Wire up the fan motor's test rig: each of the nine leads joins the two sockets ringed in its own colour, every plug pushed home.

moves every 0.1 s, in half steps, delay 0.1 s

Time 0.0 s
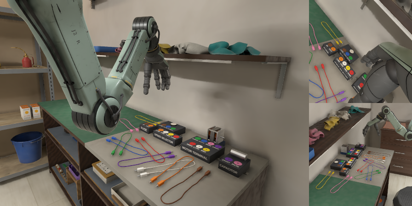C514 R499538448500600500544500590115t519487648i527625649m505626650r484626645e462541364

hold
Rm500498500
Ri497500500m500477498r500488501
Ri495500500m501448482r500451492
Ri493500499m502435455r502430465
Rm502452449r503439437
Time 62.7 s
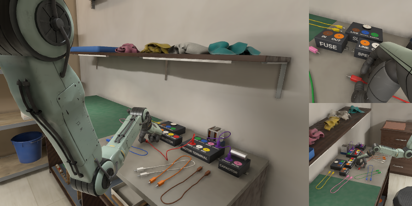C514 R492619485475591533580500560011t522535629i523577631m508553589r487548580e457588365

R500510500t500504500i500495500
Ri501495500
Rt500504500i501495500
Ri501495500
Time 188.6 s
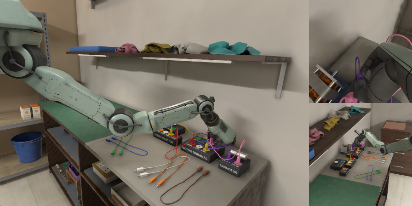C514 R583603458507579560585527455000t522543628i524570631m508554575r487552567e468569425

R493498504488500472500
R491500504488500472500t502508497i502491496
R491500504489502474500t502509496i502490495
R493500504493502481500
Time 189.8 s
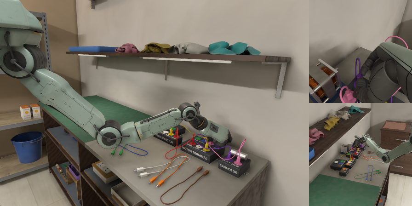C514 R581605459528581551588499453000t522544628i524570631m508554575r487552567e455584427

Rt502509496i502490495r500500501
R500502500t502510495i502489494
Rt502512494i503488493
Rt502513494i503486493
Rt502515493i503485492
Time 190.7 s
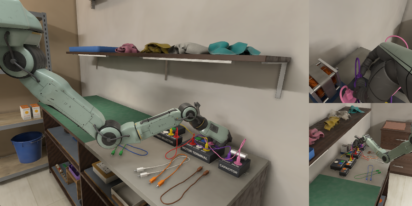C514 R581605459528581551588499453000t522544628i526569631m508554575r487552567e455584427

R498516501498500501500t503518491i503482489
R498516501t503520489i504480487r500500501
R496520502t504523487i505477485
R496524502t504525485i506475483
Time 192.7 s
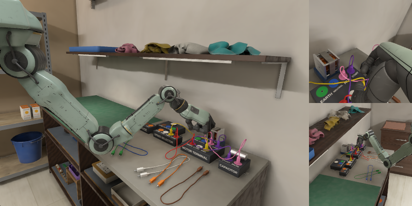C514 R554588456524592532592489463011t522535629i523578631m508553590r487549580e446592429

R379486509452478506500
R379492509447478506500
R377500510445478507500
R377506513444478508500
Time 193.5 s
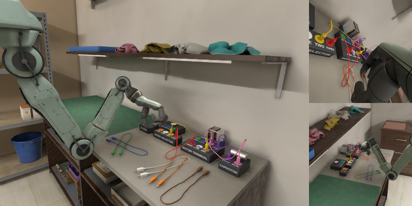C514 R500588458519591463598483509011t522535629i523577630m508553590r487549580e418605439

R382536510452482506500
R386542510454482507500
R392552507458484505500
R396566507464486504500
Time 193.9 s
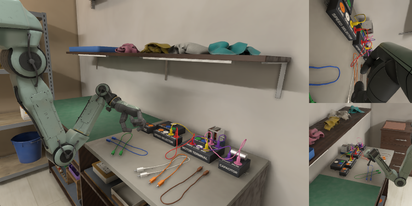C514 R475596459524573436596492527011t522535629i523577630m508553590r487549580e398611434

R420572505473490504500
R452570502481494503500
R479548502490496503500
R494520501
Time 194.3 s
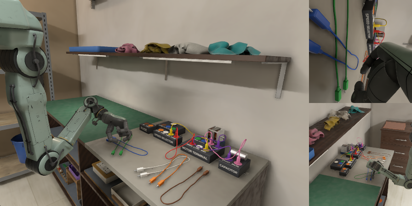C514 R460610459528561426594499535011t522535629i523577630m508553590r487549580e386614421

hold
hold
R510500470
R521506443500498500500
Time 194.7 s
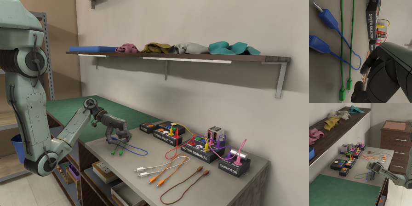C514 R460611458528561426593500535011t522535629i523577630m508553590r487549580e385614420

R520520441
R513532455500498500500
R508534476
R504528494
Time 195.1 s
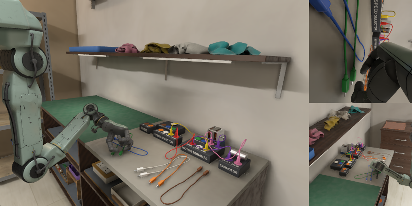C514 R464616447529561426593501536011t522535629i523577630m508553590r487549580e380614410

R498516505
R495506512
R494502514
R495502516t501501500i500498500
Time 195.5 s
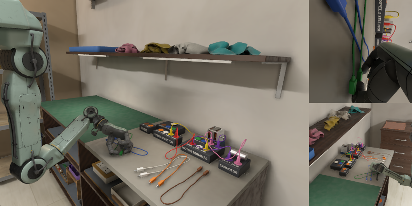C514 R463619448529561426593500537011t521535629i523577630m508553590r487549580e379613408

Rt501500500i500499500
R499504503t502503499i501497499m500500498r500500498
R500504500t502506497i501494497m500499496r500500496
Rt502510496i502490496
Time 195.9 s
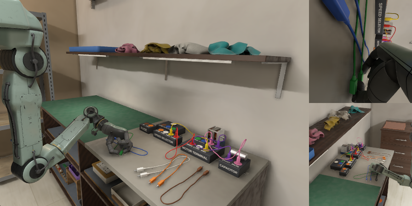C514 R463619450529561426593500537009t521537629i524575630m508553589r487549579e380614409

Rm500500496r500500496
Rt502507497i501494498m500500496r500500497
Rt502507498m500500496r500500497
Ri501494499m500500496r500501497
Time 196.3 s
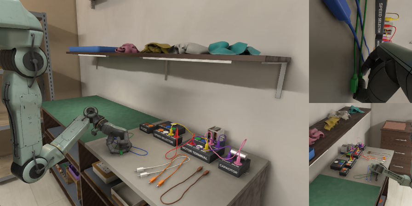C514 R463619450529561426593500537000t522542627i525569628m508552583r487549574e380614409

Rt501505499i500496500m500500496r500501497
Rt501503499i500497500m500500496r500501497
Rt501505498i500496499m500500497r500501497
R502496499502500499500t501507496i501494497m500501498
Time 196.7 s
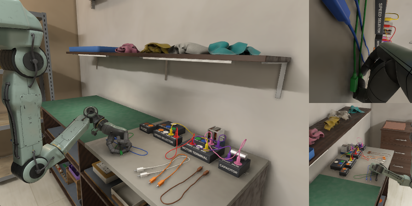C514 R463619450529561426593500537000t522542628i525569629m508552578r487550570e380614409

R507468505515502495500t502511494i502491495r500501498
R518436513530506489500t501507497i501494497m500502498r500501498
R537420529549508487500t501506498i501495498
R555418544563510487500
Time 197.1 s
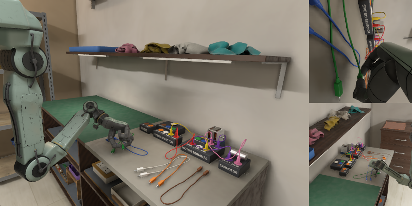C514 R466610452531571437594489533000t522542628i525569629m508554576r487551567e381614412

R569426553568510488500
R578436562569508490500i501494498
R582446566568506493500t501508497i501493497
R586456569568506497500t501510496i501492496
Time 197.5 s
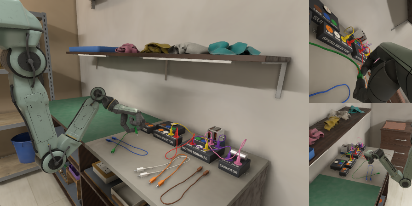C514 R482596467534591477594469515000t522542628i525569630m508554575r487551567e392613425

R589466572567504504500t502511495i502490495
R593474574565502510500t502512494i502489494
R594482576562502516500t503514493i503488493
R595492578558502522500i502488493
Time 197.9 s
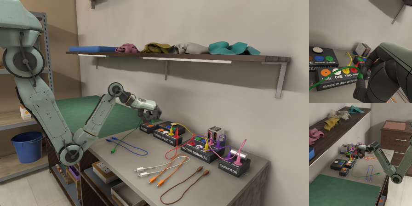C514 R502588485528593523596472496000t521542628i525569630m508554575r487551567e408609434

R597504577555504529500i502487493
R593514574548504534500
R582528566537504538500
R569542557528504538500
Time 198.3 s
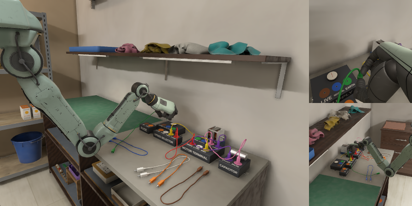C514 R522589503508582557599499487000t521543628i524569630m508554575r487551567e426602439

R558552549520504535500
R540564536512504532500
R523564520506504526500
R509540509503502514500
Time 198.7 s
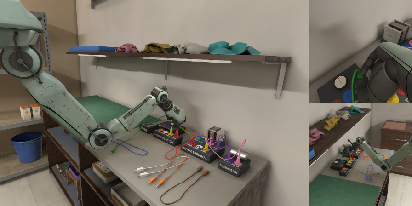C514 R532600512489574567595527486000t521543628i524569630m508554575r487551567e439593442

hold
Rt502512494i502489494r500501500
Rt502508497i501493497
Rt502507497i501494497
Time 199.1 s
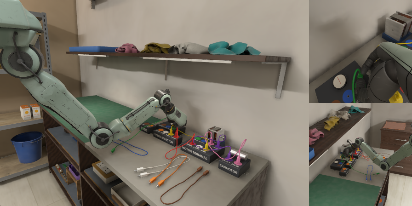C514 R533603513487573567594530486000t521543628i524569630m508554575r487552567e441592443

hold
R498504501
hold
hold
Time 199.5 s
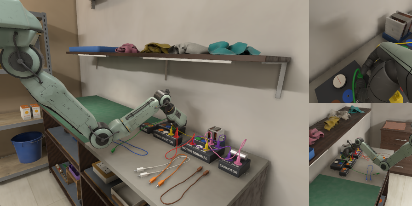C514 R533603513487573567594530486000t521543628i524569630m508554575r487552567e440592443

hold
hold
R496498502496500491500
R495498503492502479500
R492500506490502471500
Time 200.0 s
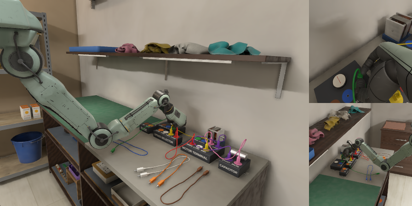C514 R532603513490575565596525485000t521543628i524569630m508554575r487552567e439593443

R490500507489500470500i501493497
R491500504488500472500t502509496i502492496
R493500504491500478500t502508497i501493497
R495502503496500487500t502507497i501494497
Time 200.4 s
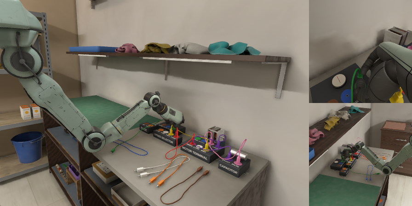C514 R531603514507580559599503484000t521543628i525569630m508554575r487552567e431598443

R498506501
R500508500
R500510500
R500508500
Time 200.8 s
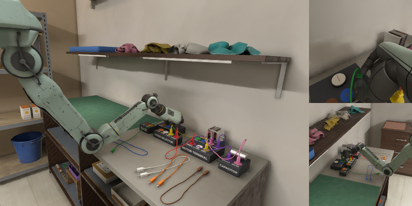C514 R531605514510581558599499484000t521543629i524569630m508554575r487552567e429599443

R500508500
hold
Ri501493497
Rt502509496i502492496
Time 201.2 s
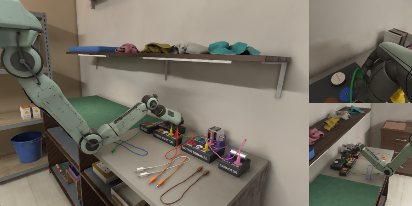C514 R531606514510581558599499484000t522543629i524569630m508554575r487552567e428600442

Rt502511495i502490495
Rt502514493i502487493m500500501r500499501
R498508501499500498500t504522488i504480488
R498512501t504526484i505476484
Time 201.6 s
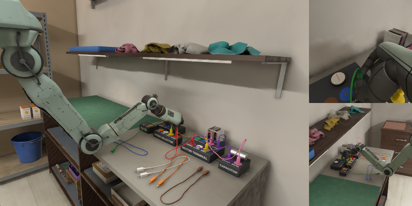C514 R531606514510581558599499484000t522543629i524569630m508554576r487552567e428600442

R498516501
R498516501t505527483
R498518501
R499522503m500500499
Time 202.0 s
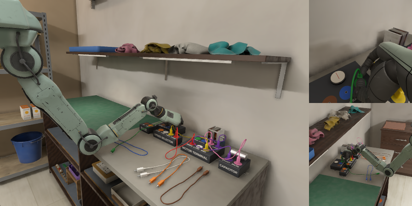C514 R531607514511581558599498484000t522543628i525569630m508554576r487551568e427600442

R499524503
R499526503
hold
hold
R500510500t504524485i504477485m500499501
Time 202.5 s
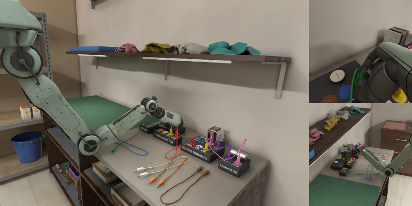C514 R531608514512580558599497484000t522543628i525569630m508554575r487551568e427601442

R500502500t503515492i502486492m500499506r500498505
R500500500t501504498i500497498m500498512r500499506
R499496498t501499500i499502500m500500510r500497509
R491468491t501495500i498506500m500500507r500498508
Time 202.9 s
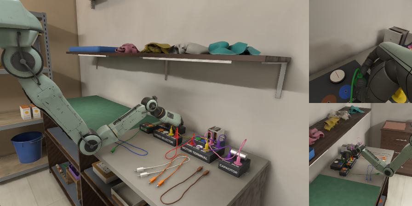C514 R531608514511581558599498484000t521543629i525569630m508553581r487550572e427601442

R477434480t501491500i498509500m500500504r500499506
R448418468499488498500i498508499m500500502
R422422461497474499500t500496500i500503500m500500501
R402442457496462502500
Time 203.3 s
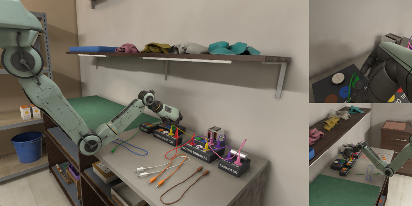C514 R525597510510581558599497487010t522536628i523578630m508552589r487548580e427601441

R391464456496452502500t500501500i500498500
R385482459496446502500
R382494461496442502500
R379508464496440502500
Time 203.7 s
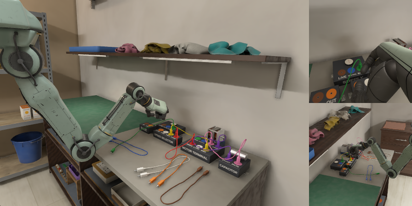C514 R501588501491583556598497520011t522535628i523577630m508553589r487548580e422605433

R381522468496440502500
R384534469495442503500
R387546471495444503500
R394562477496448502500
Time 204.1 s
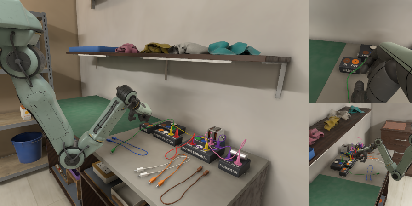C514 R474592493470584544581498559010t522536628i523577630m508553589r487548580e413609426

R406576482496456502500
R430578490499468503500
R460570496499480503500
R483544497498490501500
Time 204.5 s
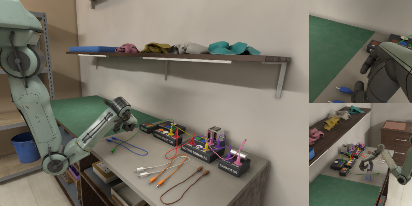C514 R453607488458585531558499581010t522536628i523577630m508553589r487548580e399613421

R496514500
hold
hold
hold
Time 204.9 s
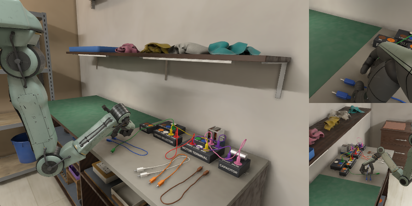C514 R451613488456585528554500584010t522536628i523577630m508553589r487548580e396613420

hold
R500498500
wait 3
R496522500499500498500
R492542502497502495500
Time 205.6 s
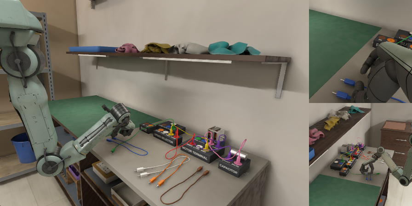C514 R451612488456585528554500584010t522536628i523577630m508553589r487548580e396613420

R492540502
R494528501
R492516506
R485506510
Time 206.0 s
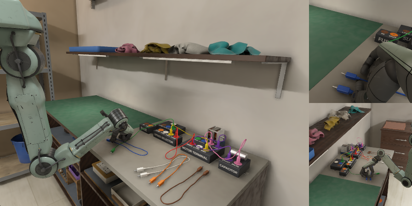C514 R450620488458587528555500584010t522536628i523577630m508553589r487548580e390614418

R479502513
R479502513i500499500
R488504508t500499500
R497506504t500502499i500497499m500500499r500500498
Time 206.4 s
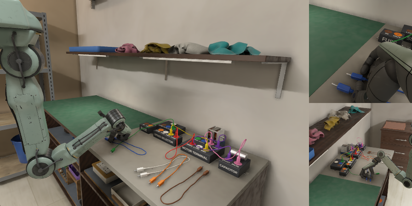C514 R446621491459587528555500583010t522536628i523577630m508553589r487548580e387614417

Rt500502500i500497500m500500501r499500500
Rt500504500i501495500r500500501
Rr500500501
Rt499503500i500495500
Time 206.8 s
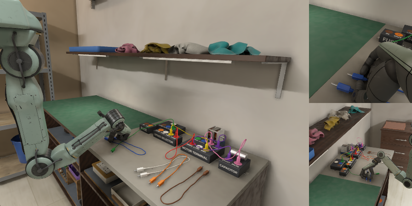C514 R446621491459587528555500583007t523537628i524574630m508552590r486548579e387614417

R498504501i500495500
Rt499502500
Rt500503500i501495500
Rt500501500i501498499m500500499
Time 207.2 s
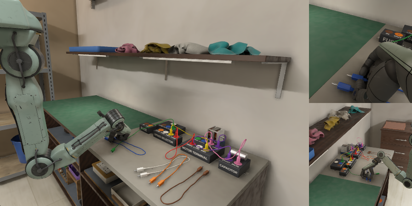C514 R446621491459587528555499583002t523540628i524569631m508552590r486548580e387614417

Rt500506498i501494497m500500496r500501497
Rt501510496i502490495r500500496
Rt501511496i502490495m500500496
Rm500500496r500500496
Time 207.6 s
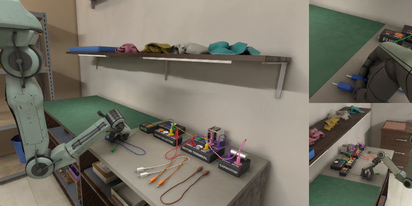C514 R446621491459587528555499583000t523541628i525567631m508553587r486549578e387614417

Ri501490494m500500496
Rm500500496r500500497
Rm500500496r500501497
hold
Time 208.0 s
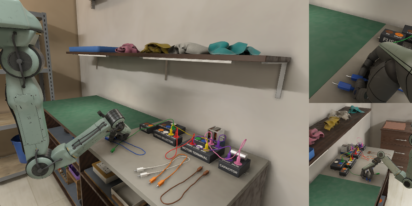C514 R446621491459587528555500584000t523541628i525567631m508553582r486549574e387614417

Rt501511495m500500496r500501497
hold
Rm500501497r500501497
hold
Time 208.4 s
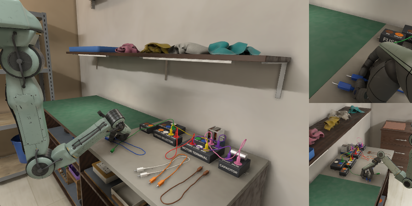C514 R446621491459587528555500584000t523541628i525567631m508553577r486550571e387614417

Rr500501497
hold
hold
hold
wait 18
